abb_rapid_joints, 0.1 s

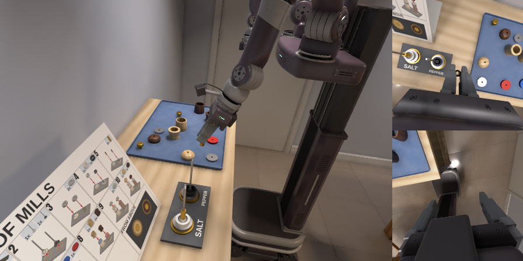R joints 7 11 45 126 -9 -2 2, 265 -212 1064, 0 0 -100, 0 -100 0, 94. L joints 51 33 44 83 86 19 50, 395 482 1030, 44 2 -90, 5 -100 1, 13. Torso joints 920. Base. Camera 347 1103 1431, 9 -85 -52, -98 -16 8
T_ROB_R: MoveAbsJ [6.9,10.9,45.2,126.0,-8.5,-2.0,1.6], vmax, fine, tool0;
T_ROB_R: g_MoveTo 94.0;
T_ROB_L: MoveAbsJ [50.8,33.4,44.4,82.6,85.5,19.3,50.0], vmax, fine, tool0;
T_ROB_L: g_MoveTo 12.5;
Set_torso [919.7];
Set_base [0.0,0.0,0.0];

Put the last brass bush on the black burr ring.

T_ROB_R: MoveAbsJ [6.8,10.8,45.2,126.0,-8.5,-1.9,1.6], vmax, fine, tool0;
T_ROB_L: MoveAbsJ [55.5,39.8,33.1,84.2,74.1,20.6,59.2], vmax, fine, tool0;
T_ROB_L: g_MoveTo 0.0;
